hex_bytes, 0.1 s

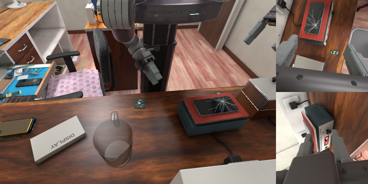R 80 413 466, 51 45 -73, -22 89 40, 39. L 427 237 455, -53 78 -34, -20 27 94, 94. Camera 531, 0 73 69, 100 0 0

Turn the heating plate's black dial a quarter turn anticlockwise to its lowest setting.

77B8178AB7E97BC6AF95C8018047FD800800800000
